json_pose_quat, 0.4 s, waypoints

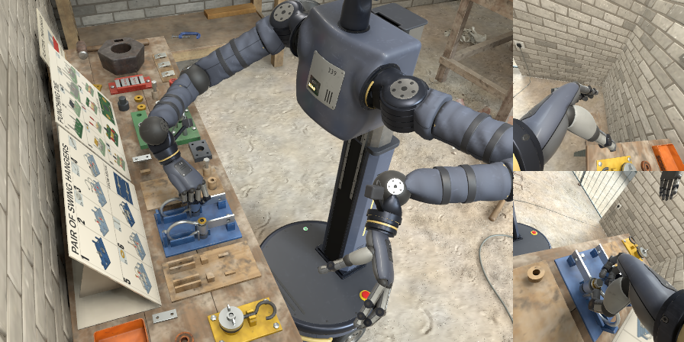R 502 -36 59, 1 -1 -100, -35 94 -1, 14, tips 17 26 107, 17 68 107, 7 43 74, -10 40 64, -21 39 59. L 448 483 247, 78 -13 -61, -4 -99 15, 96, tips 15 12 123, 21 -106 124, 4 -106 125, -13 -107 122, -28 -104 102. Base. Camera 864 797 1025, -41 -60 -69, -84 54 3
{"right": {"position": [0.502, -0.036, 0.059], "rotation": [0.002, -0.177, 0.984, -0.003], "gripper": 0.014, "thumb": [0.017, 0.026, 0.107], "index": [0.017, 0.068, 0.107], "middle": [0.007, 0.043, 0.074], "ring": [-0.010, 0.040, 0.064], "little": [-0.021, 0.039, 0.059]}, "left": {"position": [0.448, 0.483, 0.247], "rotation": [0.079, 0.897, 0.014, 0.436], "gripper": 0.096, "thumb": [0.015, 0.012, 0.123], "index": [0.021, -0.106, 0.124], "middle": [0.004, -0.106, 0.125], "ring": [-0.013, -0.107, 0.122], "little": [-0.028, -0.104, 0.102]}, "base": [0.000, 0.000, 0.000]}

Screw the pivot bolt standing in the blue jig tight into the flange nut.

{"right": {"position": [0.500, -0.035, 0.059], "rotation": [0.001, -0.450, 0.893, -0.001], "gripper": 0.015, "ring": [-0.010, 0.040, 0.066]}}
